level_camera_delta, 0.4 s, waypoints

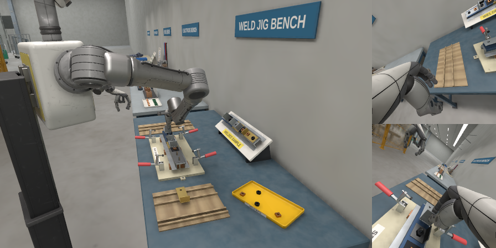R -122 527 1337, -6 97 22, -24 -23 94, 0, tips 18 46 133, 18 57 135, 7 48 68, -12 47 60. L -439 463 1533, 0 100 0, -72 0 -70, 50, tips 13 -18 134, 26 -83 136, 7 -84 136, -11 -44 71. Base. Camera 649, -1 36 93, 100 3 0

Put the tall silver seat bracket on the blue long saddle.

R500510500500500500500t504537479i509459472m500500500r500500500 L500500500500500500499t500500500m500499500r500500499 B500500500
